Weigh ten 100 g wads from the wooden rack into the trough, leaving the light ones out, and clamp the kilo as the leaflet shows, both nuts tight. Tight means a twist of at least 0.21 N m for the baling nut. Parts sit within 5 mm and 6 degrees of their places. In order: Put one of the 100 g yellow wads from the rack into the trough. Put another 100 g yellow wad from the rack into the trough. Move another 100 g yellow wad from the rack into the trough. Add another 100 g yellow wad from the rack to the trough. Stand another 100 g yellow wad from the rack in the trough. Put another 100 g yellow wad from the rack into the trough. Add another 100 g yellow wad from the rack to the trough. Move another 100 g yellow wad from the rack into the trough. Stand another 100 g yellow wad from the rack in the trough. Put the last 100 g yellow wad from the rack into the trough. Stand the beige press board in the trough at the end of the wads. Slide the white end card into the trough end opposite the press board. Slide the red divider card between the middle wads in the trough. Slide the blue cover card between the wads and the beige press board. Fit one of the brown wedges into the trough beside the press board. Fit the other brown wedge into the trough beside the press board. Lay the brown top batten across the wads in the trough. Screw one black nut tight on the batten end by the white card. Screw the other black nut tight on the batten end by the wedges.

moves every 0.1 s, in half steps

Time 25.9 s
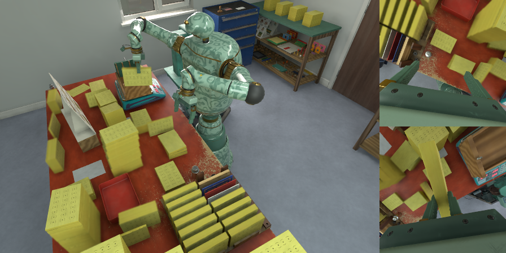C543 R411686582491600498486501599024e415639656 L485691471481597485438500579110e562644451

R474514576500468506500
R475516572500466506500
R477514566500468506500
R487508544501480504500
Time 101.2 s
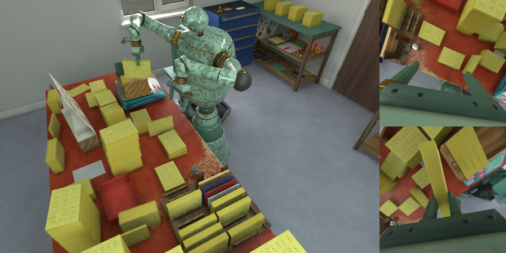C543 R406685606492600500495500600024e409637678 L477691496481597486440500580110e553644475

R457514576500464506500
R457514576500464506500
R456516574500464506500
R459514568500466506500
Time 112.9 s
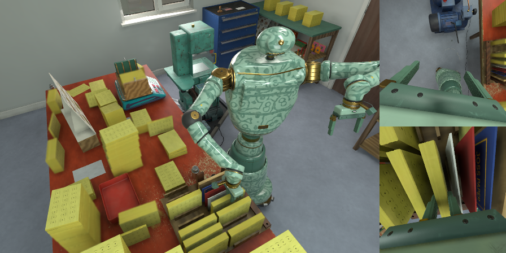C543 R539761397499600500456500590024e496673445 L664691434502597476400500491110e722644488

R500446500
R499428502
R499416502
R500404500
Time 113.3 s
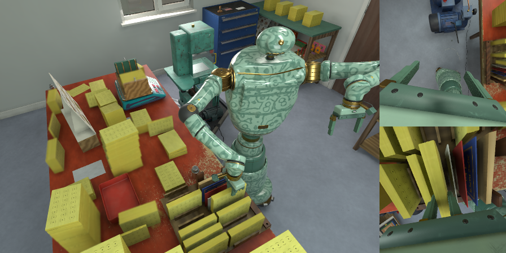C543 R539745397500600499456501590024e493666446 L664691434502597476400500491110e722644488

R500394500e488440511
R501390503e492438510
R501394511500498500500e492444512
R497404527499488502500
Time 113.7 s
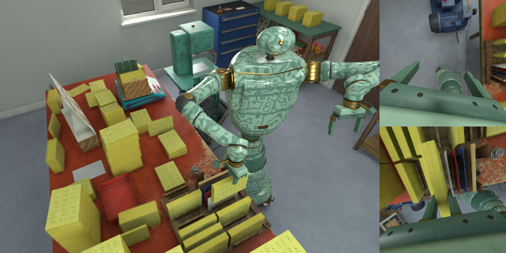C543 R539722398500600499455501589024e490653449 L664691434502597476400500491110e722644488

R498416544499478502500
R497426556499472504500
R497430563499468504500
R497432564499468504500
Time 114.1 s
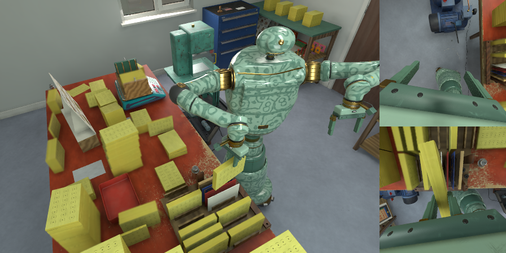C543 R539708409498600497439501579024e484645456 L664691434502597476400500491110e722644488

R497432564499468504500
R498432567499468504500
R498432567499468504500
R498432567499468504500
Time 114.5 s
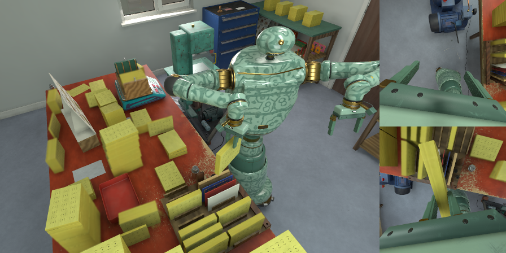C543 R538693423497600494422501563024e478639464 L664691434502597476400500491110e722644488

R498436561499470504500
R498460537501482503500
R499486515
hold
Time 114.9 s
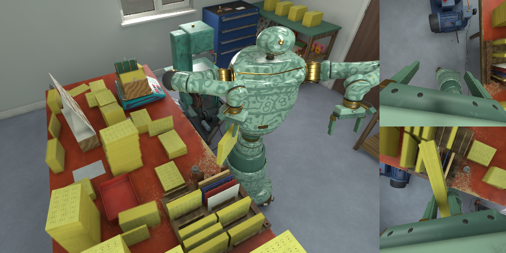C543 R538685431496600493414500551024e476636469 L664691434502597476400500491110e722644488

R500498500
hold
B499498497
B498494492
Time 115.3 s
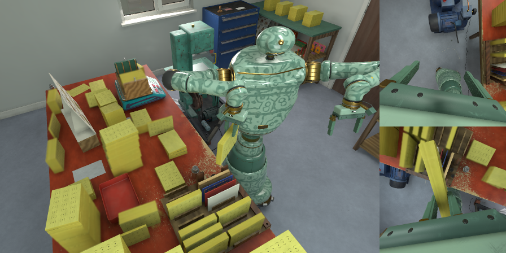C543 R537685432496600493415500552024e476635469 L663691434502597476400500492110e722644488

B496489485
R496500501 B494484478
B492480472
B490476467
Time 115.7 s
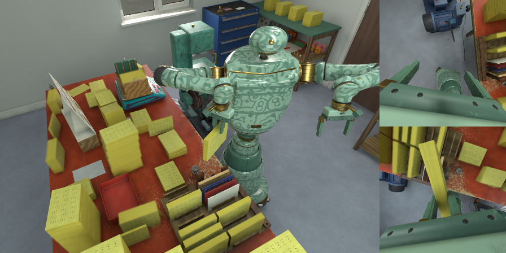C543 R525685437495600494418500557024e466635479 L650691431500597476400500497110e712644482

B488473462
B486469456
B484465451
B483462448
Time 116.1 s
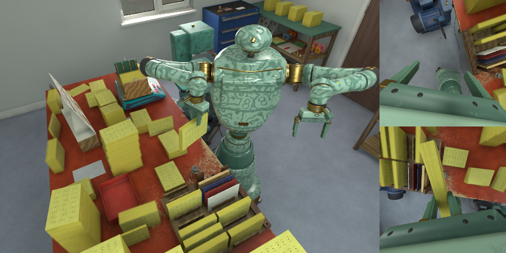C543 R496685454495600494427500569024e447635501 L620691430497597476401500512110e691644472

B482460444
B481458440
B481456438
B480454436
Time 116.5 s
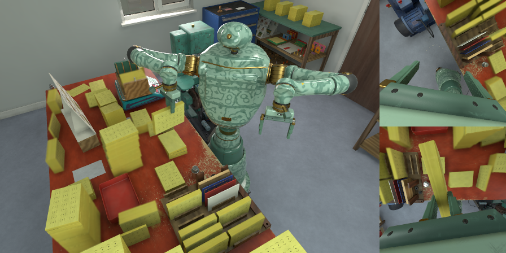C543 R465685480494600495441500581024e425636534 L582691434493597477405500530110e661644463

B479453435
B478453434
B478453434
B479454434
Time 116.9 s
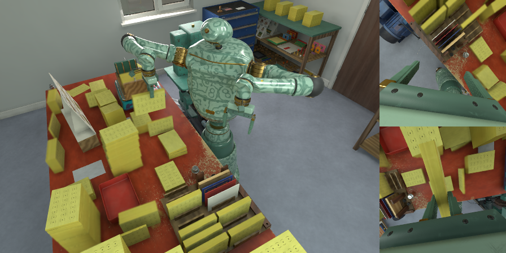C543 R437685515493600497458500591024e408636576 L542691447488597479412500548110e626644459

B480455436
B480456438
B481457440
B482459443
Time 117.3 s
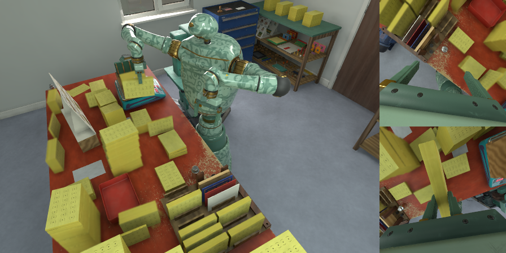C543 R417685552492600498475500597024e401636617 L508690466485597482423500564110e592644462

B483462447
B484465451
B486468455
B488471460
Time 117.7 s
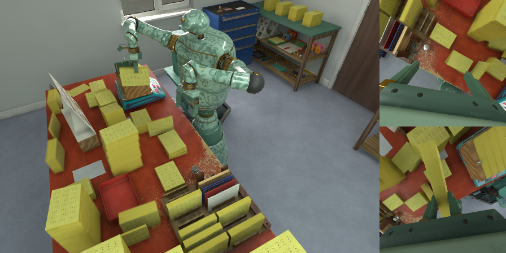C543 R407685583492600499490500599024e400636651 L485690484482597484433500574110e566644469

B490475466
B491480472
B493484477
B495488484
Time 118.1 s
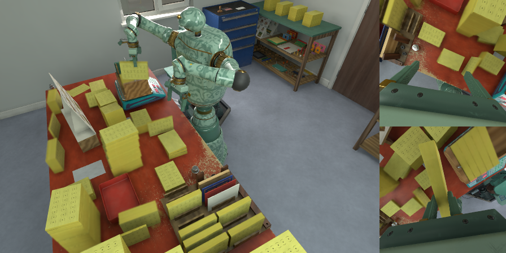C543 R404685601492600500498500600024e402636671 L473690496481597485439500579110e551644475

B497493490
hold
hold
hold
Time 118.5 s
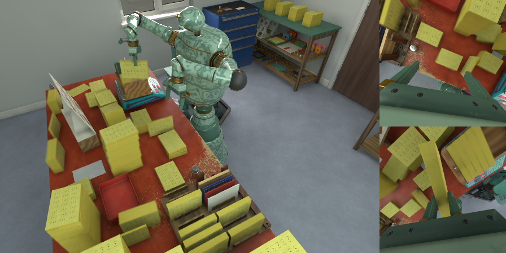C543 R403685603492600500499500600024e403636675 L472691497481597486440500580110e548644476

hold
hold
R484504541499486502500
R468510580501470504500
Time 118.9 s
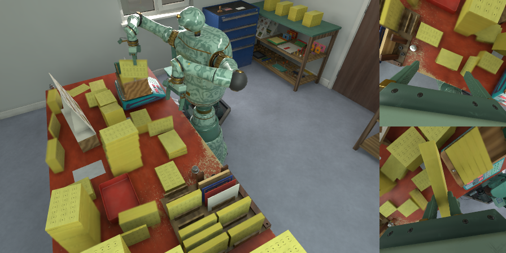C543 R402685606491600500495500600024e404638679 L472691497481597486440500580110e549644476

R462514599500464506500
R459514600500464506500
R460514596500464506500
R464512587500468506500
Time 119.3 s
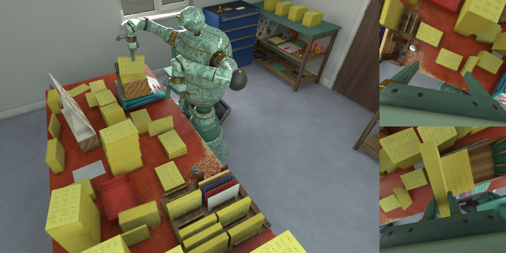C543 R392689629487599495465500594024e412652698 L472691498481597486440500580110e549644476

R479508556501480504500
R492504523
hold
hold
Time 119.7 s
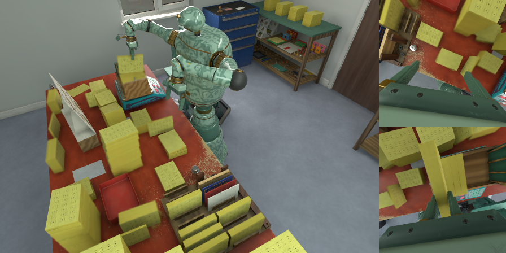C543 R390690634486599495460499592024e416658704 L472691497481597486440500580110e549644476

R482502540
R462506584
R456510603
R457512601
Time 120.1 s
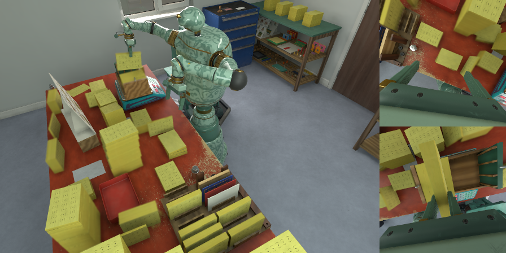C543 R383691651486599494460500592024e423665710 L472690498481597486440500580110e549644476

R460518592e538540524
R464528581e532542517
R476554551e526540511
R488580523e525540508
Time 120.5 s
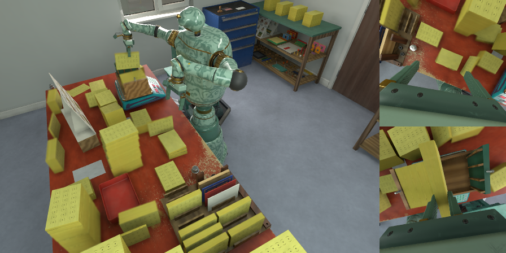C543 R376701665487599495460499592024e430674715 L472690498481597486440500580110e549644476

R495594507e523540506
R498594499e522540503
R501580498e518532502
R504560501e518520504
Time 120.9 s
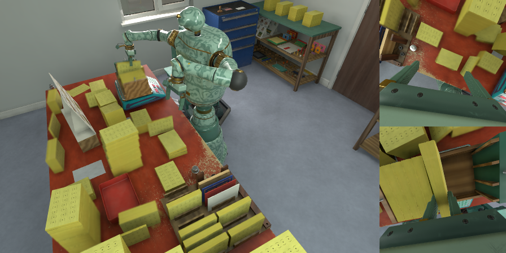C543 R376719666487599496460499592024e435682716 L472690498481597486440500580110e549643476

R515536505e522508510
R521514507501500498500e518504508
R508506503506500489500e486482497
R489510496509500480500e452450486
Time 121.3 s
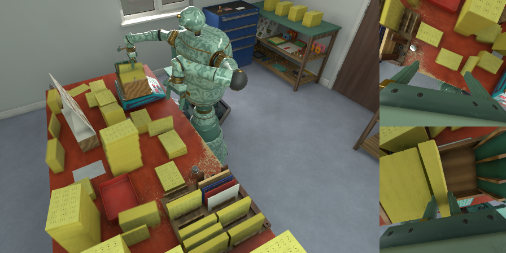C543 R378723667492600498460499592024e436682716 L472690498481597486440500580110e549643476

R483518494509500480500e452442486
R487522494506500483500e463458485
R493524495493500485500e480476491
R495526496479500486500e494488498
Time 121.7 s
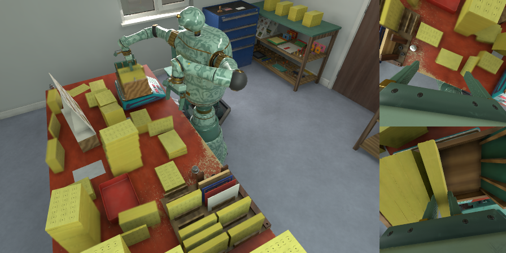C543 R375728665504600499460503592024e428672713 L472690497481597486440500580110e549644476

R499524497484500492500
R501520498
R500510500
R502504501500500500509
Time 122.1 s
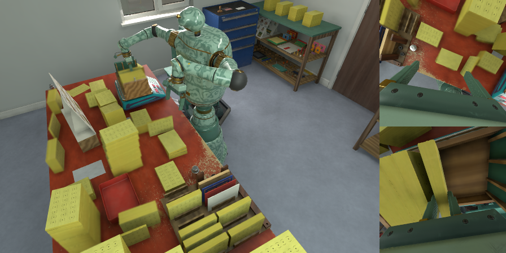C543 R375732665508599492460511591027e428671713 L472691497481597486440500580110e549644476

R502500501
R500494500
R499468502
R503440499502500501500
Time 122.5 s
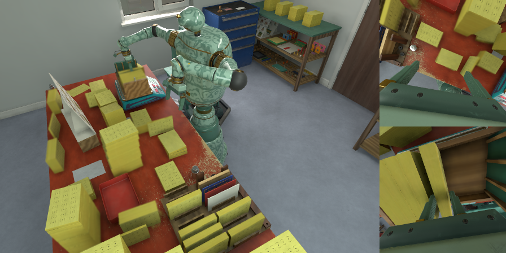C543 R375728665508599491460511591033e428671714 L472691498481597486440500580110e549644476

R510426476508500507500
R519426452514500513500
R527442433514506515500
R533462423508512513500
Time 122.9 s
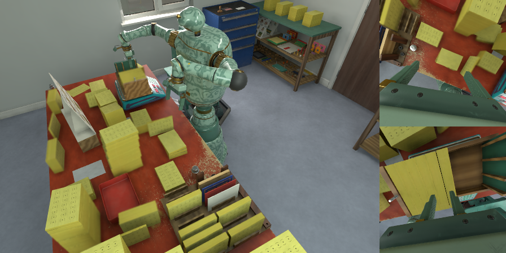C543 R378715656499600499462501592033e425668712 L472691497481597486440500580110e549644476

R537482418501516511500
R540492414497516509500
R541496413497518509500
R539494412496518511500
